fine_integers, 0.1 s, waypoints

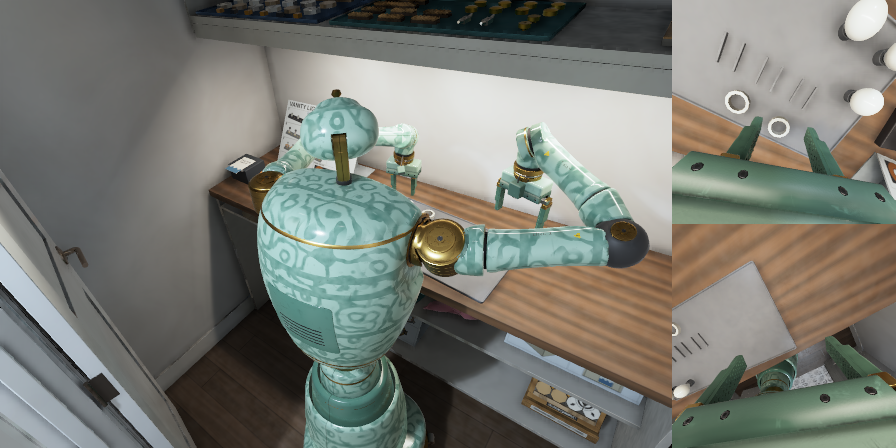R 370 -335 1087, -2 0 -100, -39 -92 1, 110. L 538 71 945, -1 1 -100, -12 99 1, 59. Base. Camera -541 -443 1772, 62 48 -63, 54 -83 -10
37047,-33545,108701,30717,-6255,-284,11000,53812,7074,94544,1808,-31292,-151,5874,0,0,0

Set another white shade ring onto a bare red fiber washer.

37060,-33514,108694,30732,-6259,-286,11000,54797,1816,93390,4273,-31160,-96,5874,-3,20,10
